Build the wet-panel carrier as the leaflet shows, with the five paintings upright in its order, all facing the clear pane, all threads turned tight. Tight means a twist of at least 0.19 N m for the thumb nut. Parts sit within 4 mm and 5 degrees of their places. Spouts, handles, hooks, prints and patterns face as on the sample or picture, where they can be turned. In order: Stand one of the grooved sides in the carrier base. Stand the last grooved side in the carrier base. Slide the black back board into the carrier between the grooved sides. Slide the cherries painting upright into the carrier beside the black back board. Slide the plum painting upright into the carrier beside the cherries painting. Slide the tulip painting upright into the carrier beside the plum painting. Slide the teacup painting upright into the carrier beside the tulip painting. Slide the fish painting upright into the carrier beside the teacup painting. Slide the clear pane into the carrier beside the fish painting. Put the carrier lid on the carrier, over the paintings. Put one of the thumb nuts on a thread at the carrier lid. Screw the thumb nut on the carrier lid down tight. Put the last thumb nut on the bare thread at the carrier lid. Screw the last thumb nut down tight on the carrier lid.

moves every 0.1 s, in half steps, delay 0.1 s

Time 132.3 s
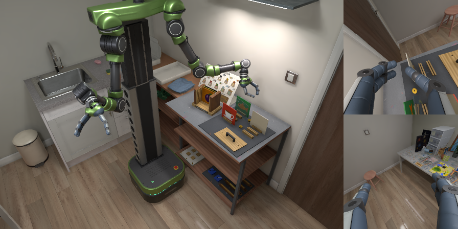C539 R398695457501550413400500499126t500425646i512574647m488574647e400730561 L645760616554560441416539463018t500518646i512483647m488484646e543722652

L543490444479470534500
L540490444479470534500
L538488448479472534500
L532490456482478529500
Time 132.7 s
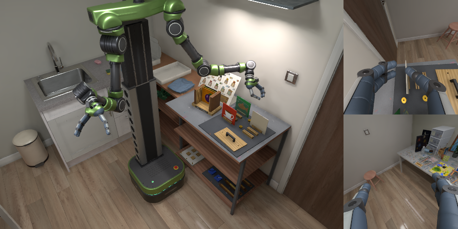C539 R398695457501550413400500499126t500425646i512574647m488574647e400730561 L652758607552563443418518445018t500518646i512483647m488484646e551718650

L523492467486482522500
L513494480
L505496491
hold
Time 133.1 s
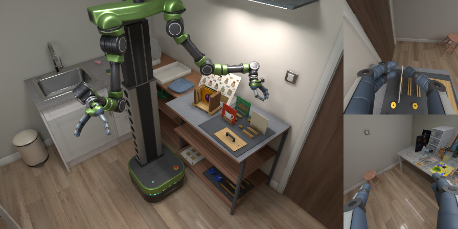C539 R398695457501550413400500499126t500425646i512574647m488574647e400730561 L655758603550565443422507438018t500518646i512483647m488484646e555715648

hold
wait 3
L496498500
hold
hold
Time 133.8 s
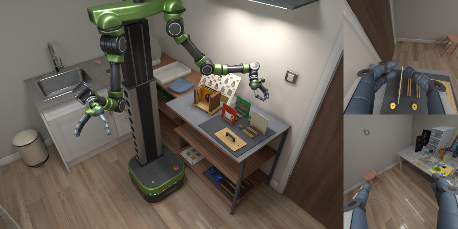C539 R398695457501550413400500499126t500425646i512574647m488574647e400730561 L655758602550565443422506438018t500518646i512483647m488484646e555715648

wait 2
R497504501 L499502502
R497514501e501514498 L499512502e503512499
R497532501e501532498 L499530502e503530499
R499550502e502548501 L497548501e503546499
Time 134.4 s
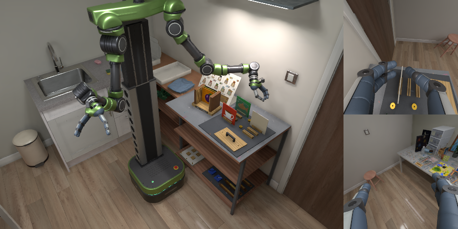C539 R398696457501550413400500499126t500425646i512574647m488574647e400731561 L655759602550565443422506438018t500518646i512483647m488484646e555717648

R499564502e503556506 L497562501e503552499
R499562502e503556506 L497562501e503554499
R497558501e501556503 L497558501e503552499
R497554501e500554500 L497554501e503552499
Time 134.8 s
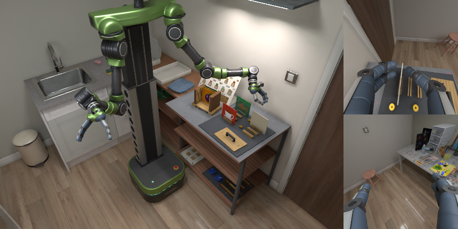C539 R398705457501550414400500499126t500425646i512574647m488574647e400738562 L655767602550565443422506438018t500518646i512483647m488484646e555723648

R496552503e499554497 L497550501e503552499
R496552503e499554497 L497550501e503554499
R497552501e499554497 L497550501e503554499
R497548501e498554495 L499546502e503554499
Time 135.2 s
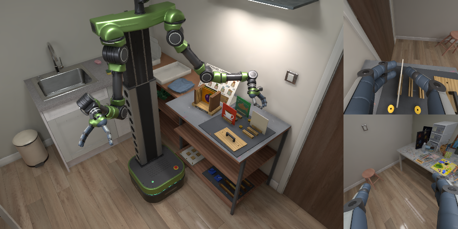C539 R398715457501550413400500499126t500425646i512574647m488574647e400749562 L655777602550565443422506438018t500518646i512483647m488484646e555734648

R497538501e497548489 L499536502e502550501
hold
hold
hold
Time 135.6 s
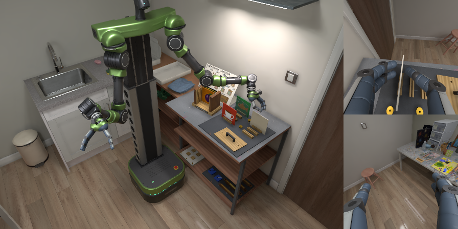C539 R398721457501550413400500499126t500425646i512574647m488574647e400755561 L655783602550565443422506438018t500518646i512483647m488484646e555741648

hold
L496510503
L495520502497500501500
L495530502
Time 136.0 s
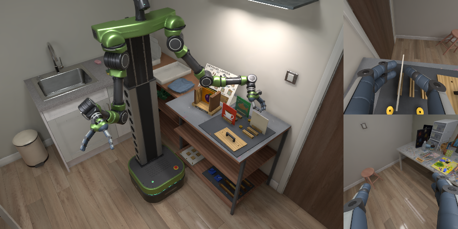C539 R398721457501550413400500499126t500425646i512574647m488574647e400755561 L655784602550565443422506438018t500518646i512483647m488484646e555741648

L496530503
L496522503
hold
hold
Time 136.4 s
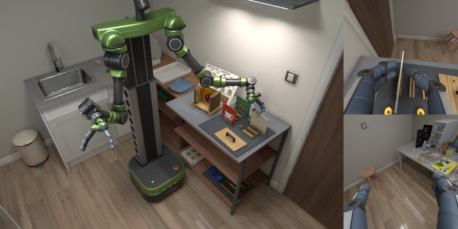C539 R398721457501550413400500499126t500425646i512574647m488574647e400755561 L655788603550564442422505438018t500518646i512483647m488484646e555740649

hold
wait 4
L500510500
L500522500501500498500
L500534500
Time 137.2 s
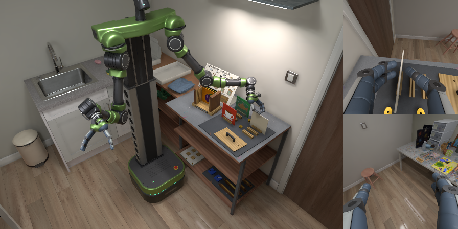C539 R398721457501550413400500499126t500425646i512574647m488574647e400755561 L655789603550564442422505438018t500518646i512483647m488484646e555740649

L500538500
L500538500
L498532499
L497522501
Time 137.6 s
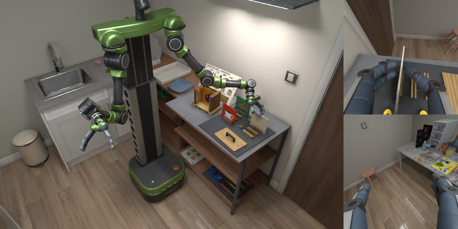C539 R398721457501550413400500499126t500425646i512574647m488574647e400755561 L655795602551564442422506438018t500518646i512483647m488484646e556739648

hold
hold
hold
hold
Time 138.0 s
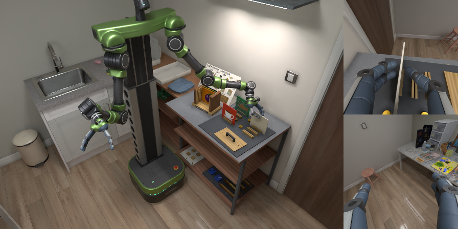C539 R398721457501550413400500499126t500425646i512574647m488574647e400755561 L655798602551564442422506438018t500518646i512483647m488484646e557739648

Lt500494500i500505500m500504500
hold
Lt500494500i500506500m500504500
Lt500494500i500506500m500505500
Lt500494500i500506500
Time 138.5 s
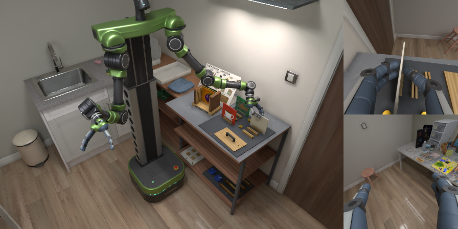C539 R398721457501550413400500499126t500425646i512574647m488574647e400755561 L655798602551564442422506438005t500511646i512489647m488488646e557739648

Lt500494500i500506500m500505500
L499488502t500499499i500501499m500505500
L499472502t500497499i500503499m500501500
L499444502t500485493i500512495m500509496
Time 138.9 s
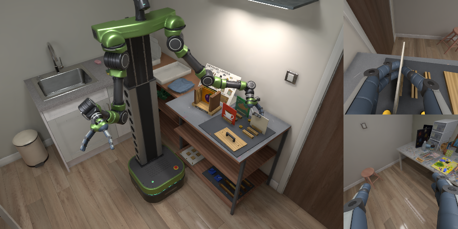C539 R398721457501550413400500499126t500425646i512574647m488574647e400755561 L655796602551564442422506438001t500509646i512491647m488491647e557739648

L499414502500498500500t500474485i500521490m500517491
L498390503t500468478i500527485m500524486
L498376508502496501500m500524486
L497372514503492499500
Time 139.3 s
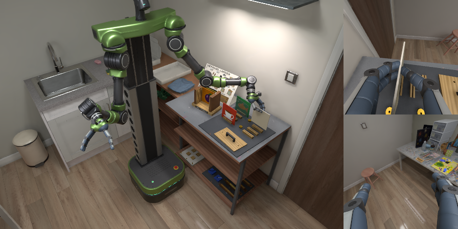C539 R398721457501550413400500499126t500425646i512574647m488574647e400755561 L655781603551564443422506437000t500506645i512492647m488492646e554741648

L499368522504488500500t500471480i500527484
L502370533506484501500
L503370548510476503500
L503378564511468504500
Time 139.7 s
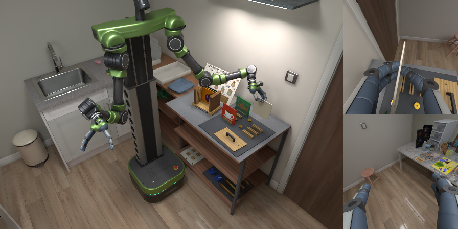C539 R398721457501550413400500499126t500425646i512574647m488574647e400755561 L656761608555567450428508431000t500506645i512492647m488492646e554741649

L501388576512460507500
L499400584512456507500
L494412588512452507500
L491424591512450507500
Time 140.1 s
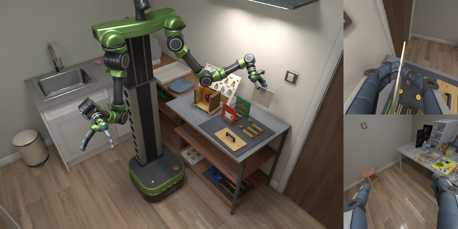C539 R398721457501550413400500499126t500425646i512574647m488574647e400755561 L657744621562572469445511417000t500506645i512492647m488492646e554741651

L483434591510450506500
L479442591508450507500
L474450591506450506500
L472456592506450506500
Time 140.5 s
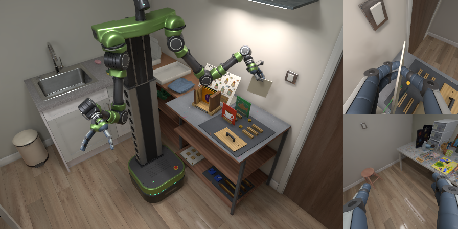C539 R398721457501550413400500499126t500425646i512574647m488574647e400755561 L654735636565575490470514406000t500506645i512492647m488492646e554741654

L470462591504450505500
L466468589503450506500
L464474590502448505500
L460480588502448505500
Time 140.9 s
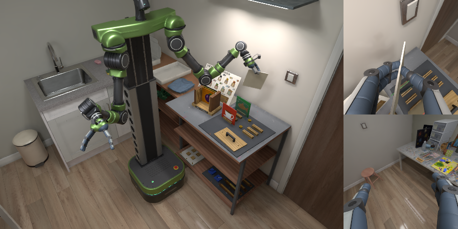C539 R398721457501550413400500499126t500425646i512574647m488574647e400755561 L650729651562578510496516401000t500506645i512492647m488492646e553742656

L459484589502448505500t500471481m500525486
L458488589502450505500
L456490588503450504500
L454494587501450503500
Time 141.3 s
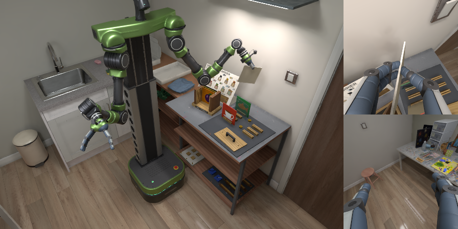C539 R398721457501550413400500499126t500425646i512574647m488574647e400755561 L643727665555579527524516404000t500506645i512492647m488492646e550743658

L451496585501448503500
L447500583501448503500
L445500582501448503500
L444502581501448503500
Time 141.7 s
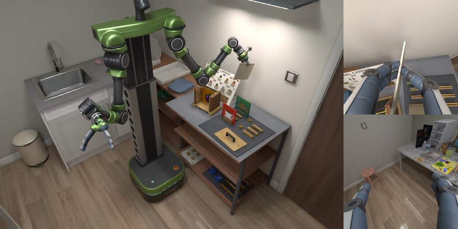C539 R398721457501550413400500499126t500425646i512574647m488574647e400755561 L636727678545580540547517413000t500506645i512492647m488492646e548745660

L440502579499448502500
L438504578500450500500
L437506577502450501500
L435508576502450501500
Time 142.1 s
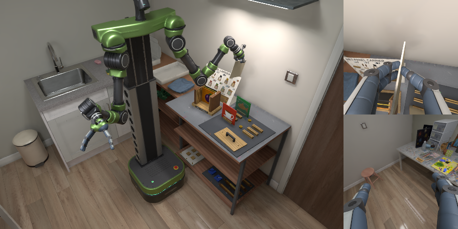C539 R398721457501550413400500499126t500425646i512574647m488574647e400755561 L626728692530580552571517432000t500506645i512492647m488492646e543747662

L432508572502448501500
L431508571503448499500
L427508569503448499500
L425510568503448499500
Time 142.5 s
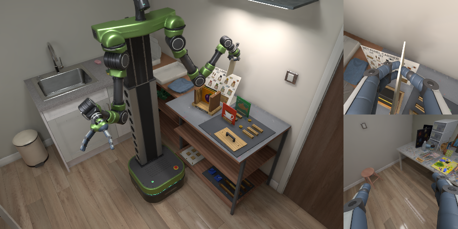C539 R398721457501550413400500499126t500425646i512574647m488574647e400755561 L616730702516580558586518452000t500506645i512492647m488492646e540748663

L423510565503448499500
L422510562505450498500t500472482m500526485
L420510558505450498500
L419508555507450499500
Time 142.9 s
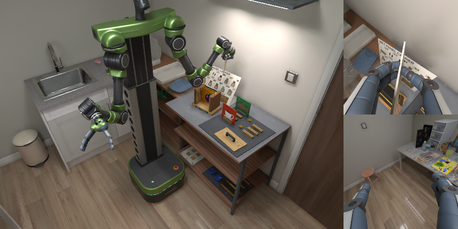C539 R398721457501550413400500499126t500425646i512574647m488574647e400755561 L602732714497578562597518482000t500506645i512492647m488492646e535751664

L416508552508448498500
L415508549508450498500
L414508548510450499500
L412508547510450499500
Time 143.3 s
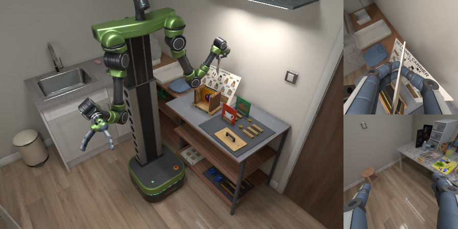C539 R398721457501550413400500499126t500425646i512574647m488574647e400755561 L590733721483576562598517507000t500506645i512492647m488492646e531752664

L410506546510450499500
L409506543511450497500
L409506541511450497500
L407506540513450498500
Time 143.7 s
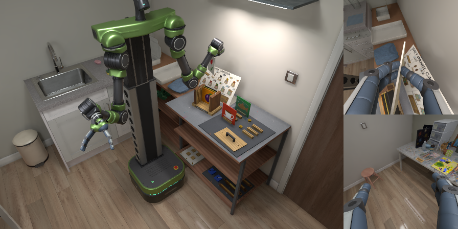C539 R398721457501550413400500499126t500425646i512574647m488574647e400755561 L576734729467573559593514534000t500506645i512492647m488492646e526754664

L406506537512450500500
L408506538512450500500
L412506535512452500500
L421506531510458499500
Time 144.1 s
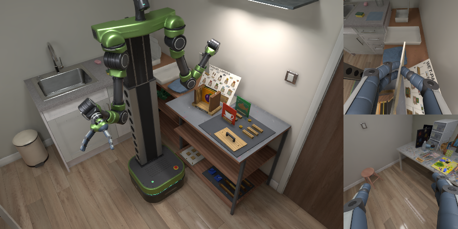C539 R398721457501550413400500499126t500425646i512574647m488574647e400755561 L559735735450570551578510562000t500506645i512492647m488492646e521755664

L438504525508468498500
L459502516505478498500
L476500510
hold
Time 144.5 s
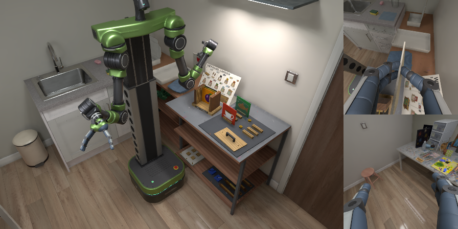C539 R398721457501550413400500499126t500425646i512574647m488574647e400755561 L551736738444569546568507573000t500506645i512492647m488492646e519756664

L496500503
hold
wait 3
L499500502t500472483i500527484m500526484
hold
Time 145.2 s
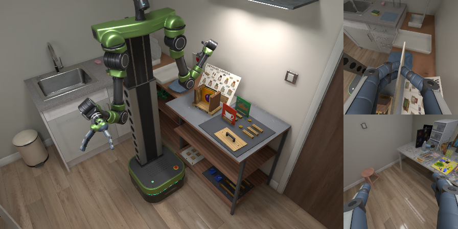C539 R398721457501550413400500499126t500425646i512574647m488574647e400755561 L550736738443569546567506574000t500506645i512492647m488492646e519756664

hold
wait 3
B502500500
B509498500
B519497501
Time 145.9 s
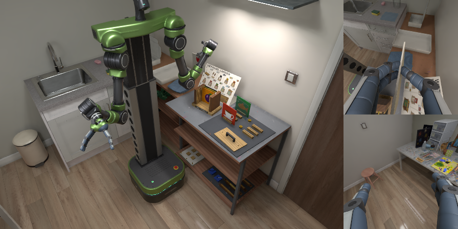C539 R398721457501550413400500499126t500425646i512574647m488574647e400755560 L551736738443569545567507574000t500506645i512492647m488492646e520756663

B529495501
B538494501
B546492501
B552491502
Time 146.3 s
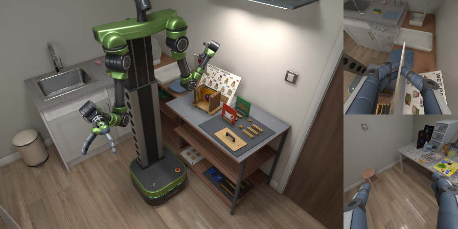C539 R404720445501550413400500499126t500425646i512574647m488574647e407755546 L556736727443569545567507574000t500506645i512492647m488492646e526756650

B556490502
B560489502
B562489502
B562489502
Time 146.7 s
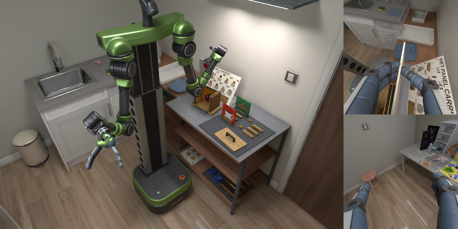C539 R416721422502550413400500498126t500425646i512574647m488574647e419755523 L566736705443569545566507574000t500506645i512492647m488492646e537756627

B560490502
B557490502
B552491502
B546492501
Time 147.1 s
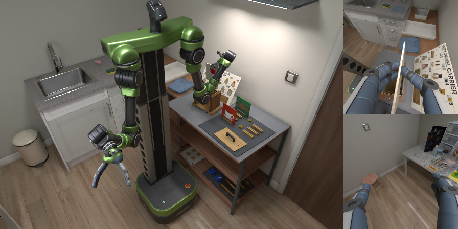C539 R427721401502550414400500498126t500425646i512574647m488574647e428755505 L576736684443568545566506575000t500506645i512492647m488492646e545756610

B538494501
B530495501
B520496501
B511498500
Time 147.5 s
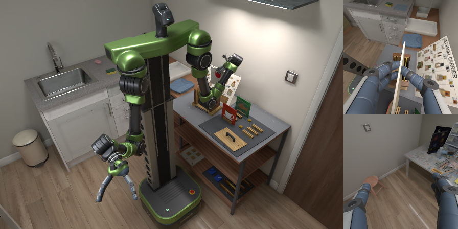C539 R435721385502550414400500497126t500425646i512574647m488574647e436755490 L583736669442568545566506575000t500506645i512492647m488492646e553756595

hold
hold
hold
hold
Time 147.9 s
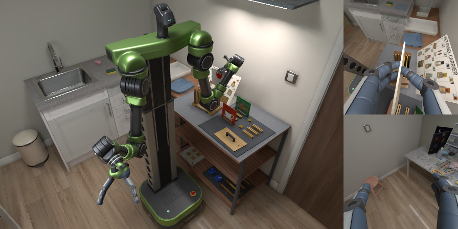C539 R436721384502550413400500497126t500425646i512574647m488574647e437755488 L584736668443569544566506575000t500506645i512492647m488492646e554756593

L502500497
hold
hold
hold
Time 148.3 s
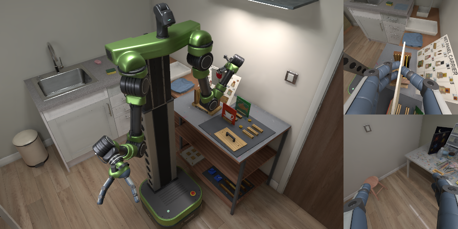C539 R437721383502550414400500497126t500425646i512574647m488574647e437755487 L585736667442569545566506575000t500506645i512492647m488492646e554756593

hold
L487504511t500473483i500528484m500527483
L474508522
L451516539
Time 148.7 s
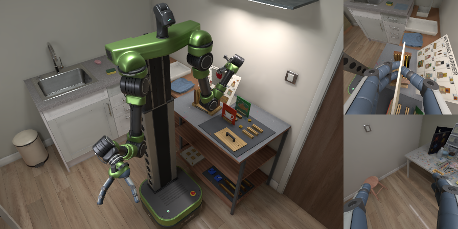C539 R436721383502550413400500497126t500425646i512574647m488574647e437755487 L584736668442569545566507575000t500506645i512492647m488492646e554756592

L433522554499498502500
L418528564
L416532568496498503500
L428542559
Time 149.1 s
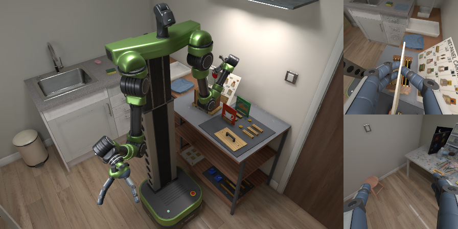C539 R437721383502550414400500497126t500425646i512574647m488574647e437755487 L574740676442568544565507576000t500507645i512492647m488492646e548757593

L449548542
L471550523
L485544510
L495528504
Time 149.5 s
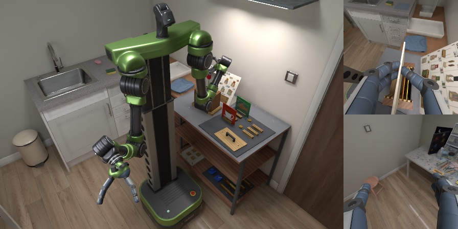C539 R436721384502550413400500497126t500425646i512574647m488574647e437755487 L566747683441569542565509576000t500507645i512492647m488492646e544758590

hold
hold
hold
hold
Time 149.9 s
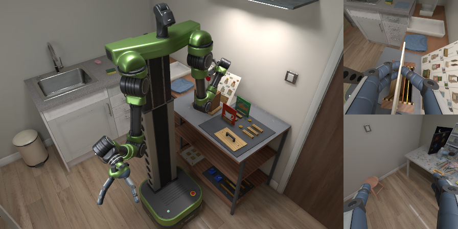C539 R436721383502550414400500497126t500425646i512574647m488574647e437755487 L565750683441568543565509576000t500507645i512492647m488492646e543758589

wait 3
L498510499
L498518499
L498524499
L497522501
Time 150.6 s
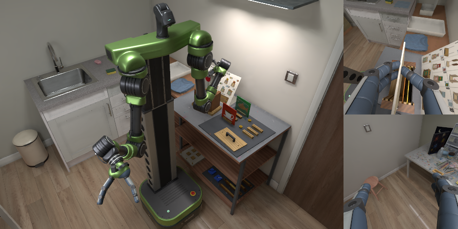C539 R436721383502550413400500497126t500425646i512574647m488574647e437755487 L565752683441569543565509576000t500507645i512492647m488492646e542758588

L496518503
L495514504
L495514504
L495516504
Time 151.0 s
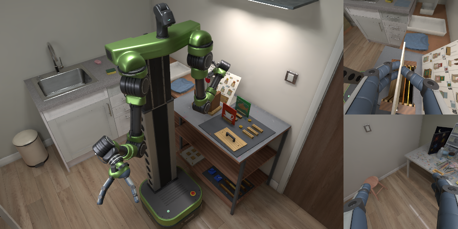C539 R436721383502550414400500497126t500425646i512574647m488574647e437755487 L565755683441569543565509576000t500507645i512492647m488492646e541758587

L498518503
L499516502
L499512502
hold
